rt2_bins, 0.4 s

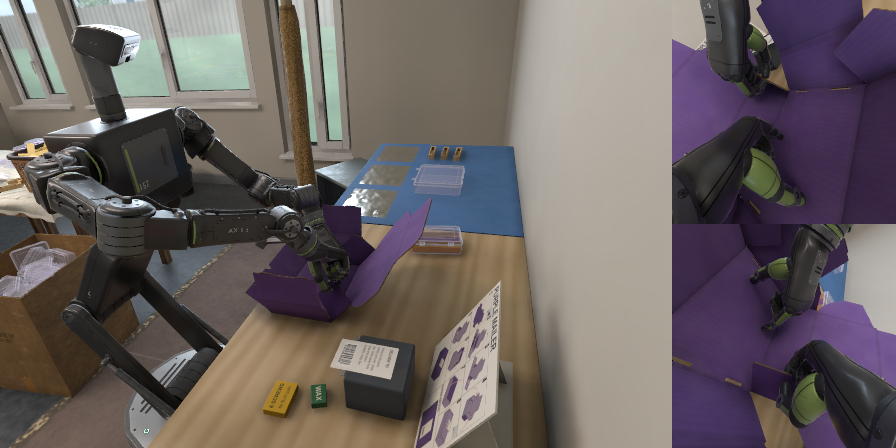R 611 -86 70, 34 -26 -91, 22 96 -19, 0, tips 16 39 105, 19 54 108, 7 45 63, -10 43 56, -22 42 51. L 535 38 16, 1 -1 -100, -74 67 -1, 59, tips 14 4 124, 16 -95 126, 6 -44 74, -10 -40 66, -22 -39 60. Base. Camera 904 -819 658, -31 83 -46, 95 31 -8

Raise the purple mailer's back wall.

0 107 129 119 126 119 136 255 128 128 128 129 127 127 128 128 128 128 128 128 128 128 128 127 128 128 128 128 128 140 128 127 128 128 127 128 128 128 128 128 128 128 128 128 128 128 128 128
